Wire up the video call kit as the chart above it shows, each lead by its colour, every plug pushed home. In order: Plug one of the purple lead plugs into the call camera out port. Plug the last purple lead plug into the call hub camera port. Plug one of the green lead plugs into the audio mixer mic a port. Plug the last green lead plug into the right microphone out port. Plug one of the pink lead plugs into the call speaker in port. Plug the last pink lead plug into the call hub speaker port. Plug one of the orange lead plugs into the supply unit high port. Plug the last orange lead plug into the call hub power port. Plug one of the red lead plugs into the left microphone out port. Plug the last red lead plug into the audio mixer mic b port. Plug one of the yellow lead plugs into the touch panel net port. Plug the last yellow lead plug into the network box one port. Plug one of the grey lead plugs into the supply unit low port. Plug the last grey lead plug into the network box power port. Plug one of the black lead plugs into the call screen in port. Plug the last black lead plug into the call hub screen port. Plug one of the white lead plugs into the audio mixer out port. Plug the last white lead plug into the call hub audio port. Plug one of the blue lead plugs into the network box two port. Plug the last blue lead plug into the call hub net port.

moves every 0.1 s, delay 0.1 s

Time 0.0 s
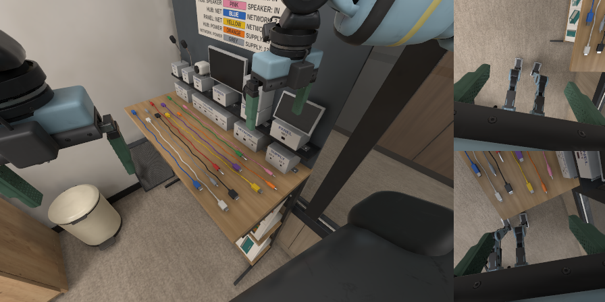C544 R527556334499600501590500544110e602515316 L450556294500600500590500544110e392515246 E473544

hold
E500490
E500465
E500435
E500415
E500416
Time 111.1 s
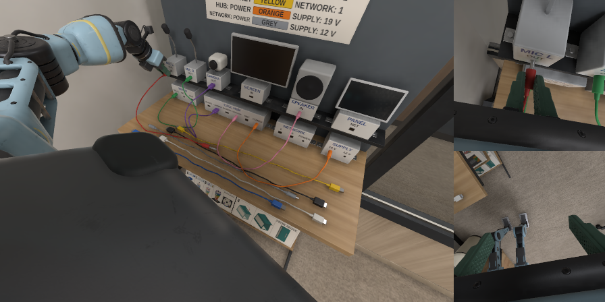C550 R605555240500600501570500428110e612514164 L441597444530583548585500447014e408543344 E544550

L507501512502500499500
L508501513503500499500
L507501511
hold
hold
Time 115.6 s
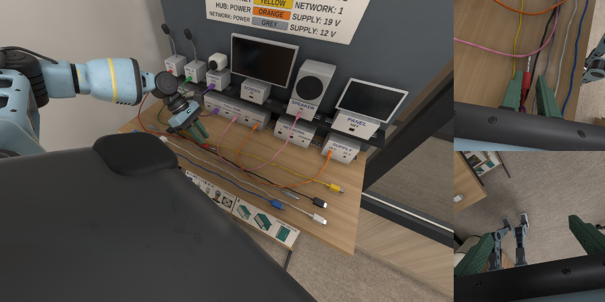C550 R605555240500600501570500428110e612514164 L483619366552581473453500412021e399546338 E544550

hold
L501508501500500500497
L502516501501500500500
L502517500
L501514500
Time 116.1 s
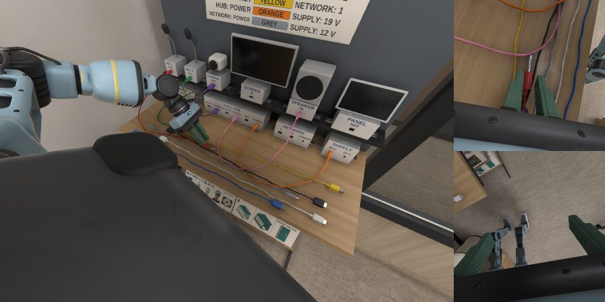C550 R605555240500600501570500428110e612514164 L484624366552581474453501412018e401546339 E544550

L500510500
L499507500
L500503500
hold
L500502500500500501482
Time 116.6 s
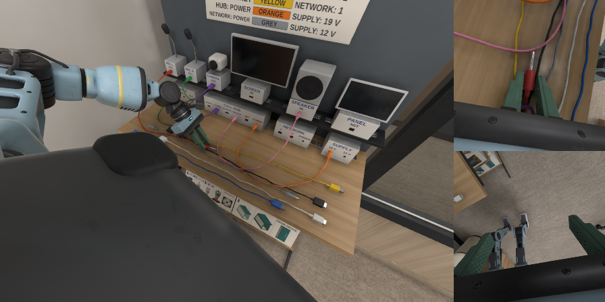C550 R605555240500600501570500428110e612514164 L484627367552581474453501412018e401547340 E544550

hold
hold
hold
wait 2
L499491501
L497478502500499500500
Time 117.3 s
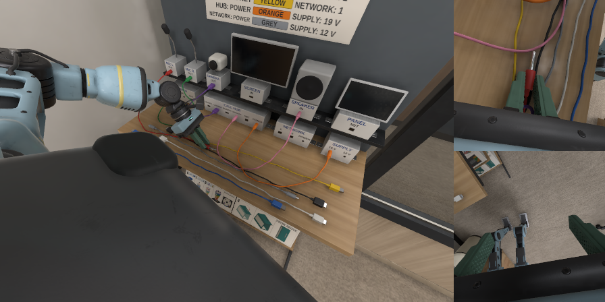C550 R605555240500600501570500428110e612514164 L484626367551582474454501411014e401547339 E544550

L491464507500494500500
L485456512500489500500
L479457515500485500500
L476464517500483500500e478500478
L474472519499482500500e481503480
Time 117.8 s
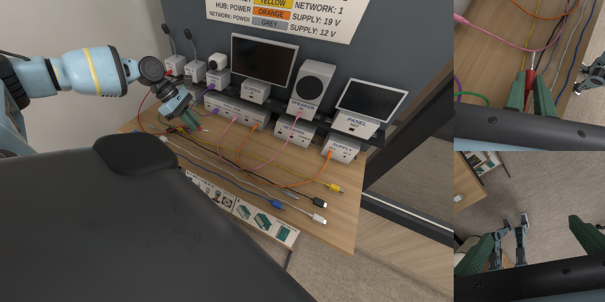C550 R605555240500600501570500428110e612514164 L474603374556582487477501403014e389544330 E544550

L475478520500482500500e484504482
L475484520500481500500e486504482
L475489519500481500500
L474493519500482500500
L474496519501482500500
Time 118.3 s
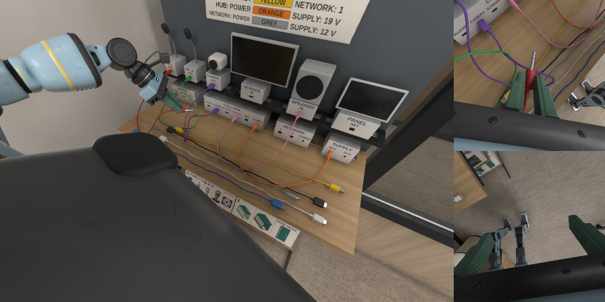C550 R605555240500600501570500428110e612514164 L460596385558581507511500401014e382546321 E544550

L474496519501482500500
L474497519500482500500
L475497519500481500500
L474498519500481500500
L474499519501482500500e494502492
